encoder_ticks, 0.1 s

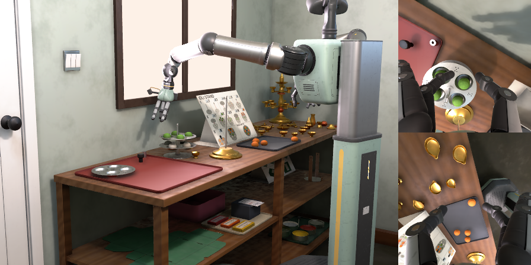R joints 127 59 -132 108 -75 15 -46, 490 -384 199, -1 0 -100, -100 -1 1, 69, tips 0 -44 145, 23 101 131, 0 43 147, -23 101 131. L joints 108 38 -128 59 -68 18 -119, 681 443 178, 13 10 -99, 63 -78 1, 39, tips 0 30 145, 23 -101 131, 0 -27 147, -23 -103 129. Torso joints 732. Base. Camera -1280 1881 532, 75 -64 -17, -65 -76 0
3494,2714,542,3272,1190,2216,1520,69,0,-44,145,23,101,131,0,43,147,-23,101,131,3271,2479,597,2714,1270,2250,689,39,0,30,145,23,-101,131,0,-27,147,-23,-103,129,732,0,0,2048

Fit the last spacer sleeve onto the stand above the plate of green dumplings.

3494,2716,540,3270,1190,2215,1516,69,0,-44,145,23,104,128,0,43,147,-23,103,129,3273,2478,598,2717,1269,2248,692,40,0,30,145,23,-103,128,0,-27,146,-23,-102,129,732,-10,51,2081
